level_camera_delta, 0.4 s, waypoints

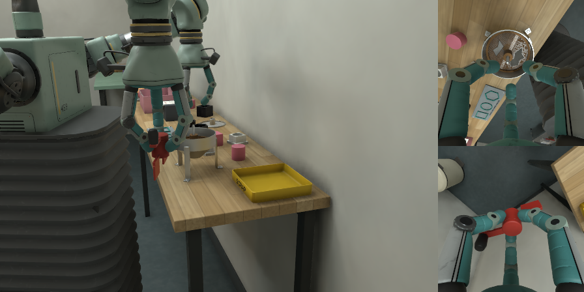R -99 169 557, 0 100 0, 79 0 62, 21, tips 0 -17 146, 16 10 146, -17 10 146. L -72 184 985, 0 100 -1, -30 -1 -96, 39, tips 0 28 146, 24 -14 147, -24 -14 147. Base. Camera 395, -1 30 95, 100 2 0

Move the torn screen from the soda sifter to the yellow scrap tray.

R500500500500500500485t500512494i480493489m520491489 L496579517500502500501t500500501i500500500m500500500 B500500500
